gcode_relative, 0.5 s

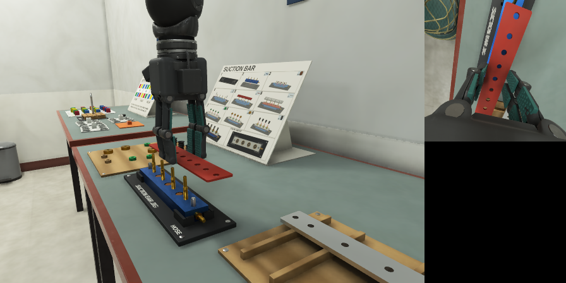R 651 -272 896, 0 -1 -100, 100 -9 0, 41. Camera 422 -679 1019, 57 79 -24, 81 -59 -2

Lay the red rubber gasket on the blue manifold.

G91 G1 X-2.2 Y58.3 Z-12.6 A0.0 B0.0 C0.0 S30.9
